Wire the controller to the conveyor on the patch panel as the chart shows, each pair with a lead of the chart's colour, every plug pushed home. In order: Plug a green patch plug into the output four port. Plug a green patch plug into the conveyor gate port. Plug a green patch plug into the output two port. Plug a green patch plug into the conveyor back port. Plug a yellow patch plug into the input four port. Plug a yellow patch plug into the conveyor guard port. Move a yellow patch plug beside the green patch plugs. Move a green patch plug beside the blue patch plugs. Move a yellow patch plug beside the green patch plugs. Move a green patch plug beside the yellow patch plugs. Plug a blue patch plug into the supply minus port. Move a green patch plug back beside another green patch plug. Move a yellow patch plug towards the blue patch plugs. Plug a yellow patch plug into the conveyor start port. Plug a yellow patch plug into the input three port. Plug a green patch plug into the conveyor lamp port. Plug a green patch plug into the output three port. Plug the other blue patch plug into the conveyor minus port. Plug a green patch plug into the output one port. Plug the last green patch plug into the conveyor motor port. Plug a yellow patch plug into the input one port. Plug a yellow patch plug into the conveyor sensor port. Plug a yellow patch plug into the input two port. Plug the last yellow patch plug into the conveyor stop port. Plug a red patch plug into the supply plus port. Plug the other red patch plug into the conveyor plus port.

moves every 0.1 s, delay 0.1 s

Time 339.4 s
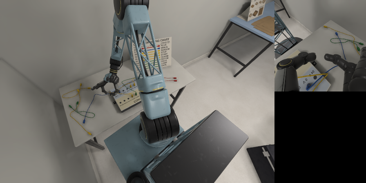C558 R440703367476569432404494528023t500476658i530625657m500522660r470625657e493550383 E463558

R449500462500490501500
R449502462501490501500
R449504461501490502500
R450509462500490502500
R451514463500491502500e457520489
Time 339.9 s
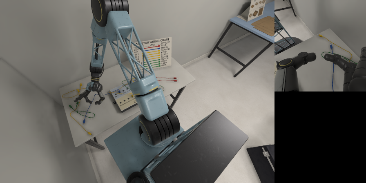C558 R413705347488569428401492509023t500476658i530625657m500522660r470625657e473555377 E463558

R453523464500491501500
R457532467501492501500
R466544475501495501500
R476551483500498502500
R488547491
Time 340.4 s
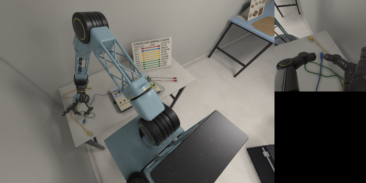C558 R394723332496569427400491496023t500476658i530625657m500522660r470625657e452574375 E463558

R496536497501500501500
R500519501
R501507501
hold
hold
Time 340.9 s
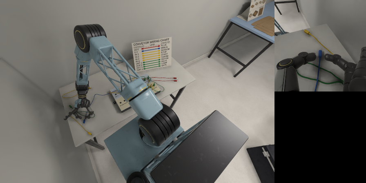C558 R392733331496569428401490496023t500476658i530625657m500522660r470625657e449583377 E463558

hold
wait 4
R501500501
hold
hold
hold
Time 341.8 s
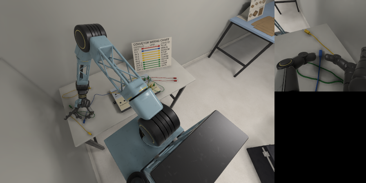C558 R393733331496569428401490496023t500476658i530625657m500522660r470625657e449583377 E463558

R499504496
R498510492e493507497
R497513490500501499500
R497512491
R499510494
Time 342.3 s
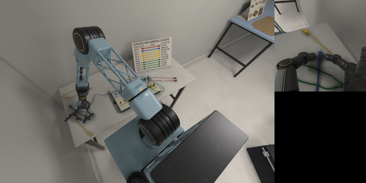C558 R392738328496569428400491497023t500476658i530625657m500522660r470625657e446586376 E463558

R500508497
R500506500
R500504500t500502500m500498500
R500504500t500505500m500495500
R500505500m500495500
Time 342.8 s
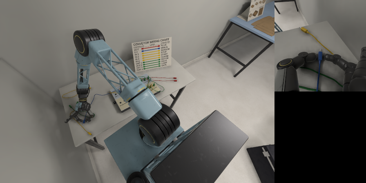C558 R392741327495569428401490497020t500477658i530625657m500520660r470626656e445589377 E463558

Rt500504500m500495500
Rt500503500m500495500
Rt500503500m500495500
Rt500503500m500495500
Rt500501499i500499501m500496497r500498502
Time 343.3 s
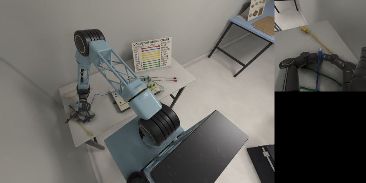C558 R392741327495569428401489497010t500482658i530625657m500515661r470626656e446589377 E463558

Rt500506496i500494505m500487492r500493506
Rt500511493i500493506m500480486
Rt500512492i500493506m500479486r500493506
Rt500513493i500492506m500478487r500493506
Ri500492506r500493506
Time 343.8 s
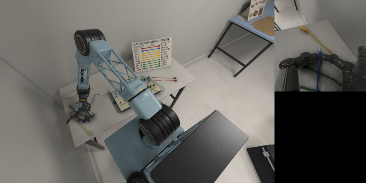C558 R391741327494569428401488497007t500483656i530617663m500513659r470625657e446589377 E463558

R501500500i500492506
R501490500i500492505r500493506
R501475500t500513493i500492505r500493506
R502456500i500492505r500492506
R504444502t500510495i500492505m500483490r500492506e513451486
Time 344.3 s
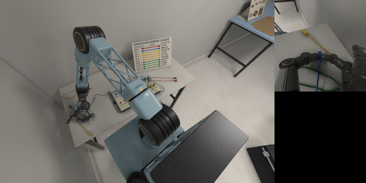C558 R392731327495569428401490497007t500483657i530605672m500512659r470617663e449580375 E463558

R509439505500497499500t500507497i500493504m500487493r500492506
R514441507502494499500t500509496i500496502m500485492r500492505
R523448510504488499500t500511495i500499500m500483490r500492505
R531457511506482500500t500512494i500499500m500481488r500492505
R535472511508477500500t500513492i500499500m500478486r500492505
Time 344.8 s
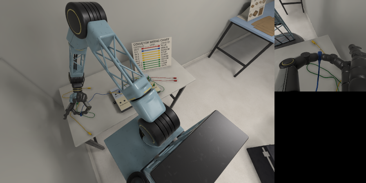C558 R401703331505574433402491482007t500483657i530598675m500513660r470605671e457554365 E463558

R535485510510475501500i500497501r500493504
R534495508510474501500i500497501r500496502
R534499507510474502500
R535500507510474504500t500513493r500498500e499480475
R534500507509473505500
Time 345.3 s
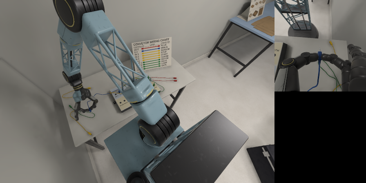C558 R420700336527585454420493441007t500483657i530595676m500512660r470598675e459541353 E463558

R534500508509473505500r500497501
R534501511509474506500
R535500514508474507500
R536500516507474508500
R536500520506475508500
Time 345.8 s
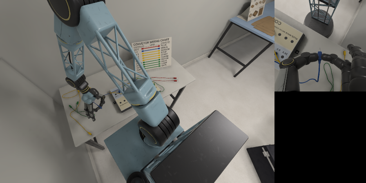C558 R438700343531593480455495411007t500483657i530595676m500512660r470595676e464531344 E463558

R537501524506475509500
R538501530505475509500
R538502534504476509500
R537505539503478509500
R536509540502480508500
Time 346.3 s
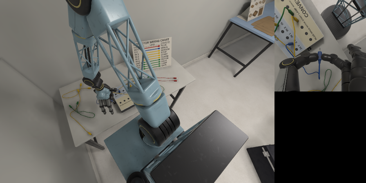C558 R456701360519598498497498400007t500483657i530595676m500512660r470595676e478524345 E463558

R528512533501486506500
R518514523501492503500
R508510511
R502504503
Rt500512494i500499500m500480488r500499501
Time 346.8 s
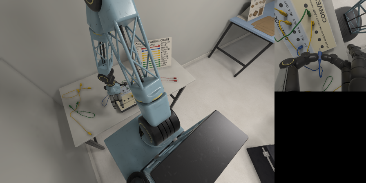C558 R465706370514599501512499401007t500483657i530595676m500512660r470595676e482526352 E463558

R500500500t500508496i500497501m500486492r500497501
Rt500505498m500490495r500496501
Ri500499501r500498501
Ri500501500r500501500
Rt500506497
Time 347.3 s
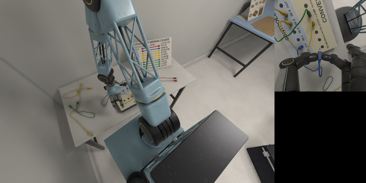C558 R465706370514599502511500401007t500482658i530593677m500513660r470593677e481526352 E463558

R501500500500500501500
R503499501499500506500
R507498502499500511500
R509498502499500512500i500501499m500489493r500501499e531495510
R507499501498500511500t500508496m500486492e531497512
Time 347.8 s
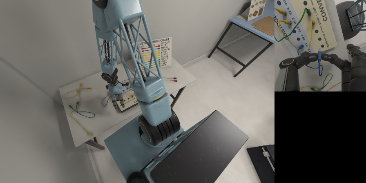C558 R466706370503600501512500401007t500482657i530593677m500513660r470594677e489525354 E463558

R505499501498500511500t500507496m500488493e534499515
R506499502499500511500m500489493e538501517
R507499501499500511500t500508496m500487492e541503518
R506500501499500511500t500509495m500484491
R506501501498500511500t500511494m500482489
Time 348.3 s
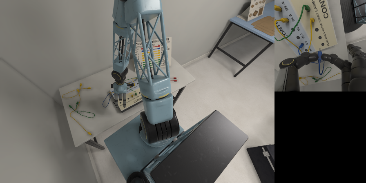C558 R469705371484599499511500401007t500482657i530594676m500513660r470594676e507525362 E463558

R506502501498500511500t500512493m500480487
R506501501499500511500t500513492m500478486
R506501501499500511500
R506502500498500511500t500514492m500477485
R506504501498500512500
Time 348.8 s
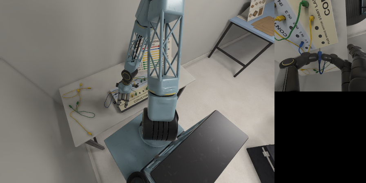C558 R472706372467594496511500401006t500483657i530594676m500512660r470594676e531531372 E463558

R506505501499500513500e558525518
R505505501499500513500e560529516
R505505501498500513500e564533513
R506507501498500513500e564538512
R505510500499500512500
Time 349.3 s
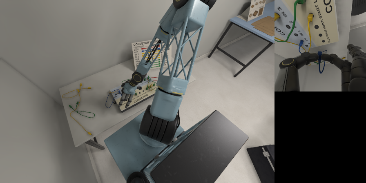C558 R474708372447585494512500401006t500483657i530594676m500512660r470594676e561545379 E463558

R504512500499500512500m500478486
R503513500498500512500t500511495i500499501m500483490r500498501e568554504
R504514501499500512500t500509495i500498501m500485491e560554502
R503520500499500508500t500508496m500486493e529540508
R500525499499500504500t500510495i500499500m500484491e502528515
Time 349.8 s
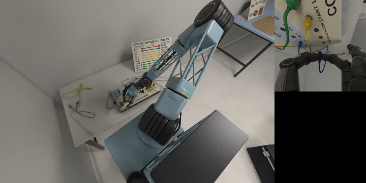C558 R475716372432573492512500401007t500483657i530593677m500513660r470593677e586569383 E463558

R499518500t500509496m500485492e494515512
Rt500507497m500488494e496504505
Rt500508496i500501500m500487493r500501500e498498500
Rt500507497m500488494
R500500500i500501500
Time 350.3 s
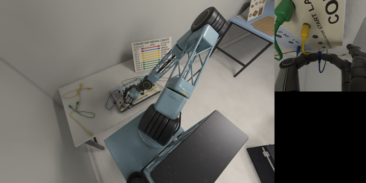C558 R475720372431572492512500401007t500483658i530593677m500513661r470594677e585573386 E463558

Ri500501500
Rm500488493
R500502499
R500505499
R500506499e495505505
R500506500e495504505
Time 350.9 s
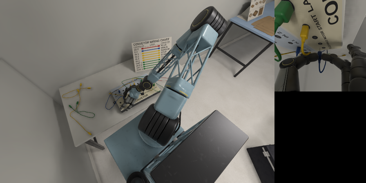C558 R476721372431572492512500401007t500482658i530595677m500513661r470594677e584574387 E463558

R500506499e495504505
R500506499e496504504
R500504500e497503503
R500503501e498502502
R500503501e497502502
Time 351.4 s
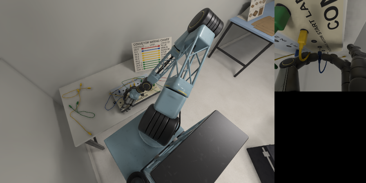C558 R475724372431572492512500401007t500482658i530595677m500513661r470594677e582576389 E463558

R500503500e498502502
R500502500e498502502
R500503500e498502502
R499503500e497503502
R499503500e498503502
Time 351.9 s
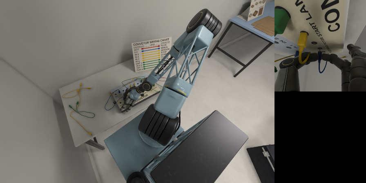C558 R475726372431572492512500401007t500482658i530595677m500513660r470594677e582577390 E463558

R499503500t500509496m500486492r500501499e497503503
R499504500t500510495m500483491e497504503
R499503500t500512494m500481489e498503502
Rt500513493m500479487e499502501
R500500500t500515492m500476485
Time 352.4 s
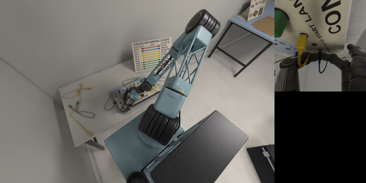C558 R475727372431572492512500401007t500483658i530595677m500513660r470595676e581577390 E463558

hold
hold
hold
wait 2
R499502500t500511494i500496501m500481489r500496502
R498505501t500508496i500495502m500486493r500494503
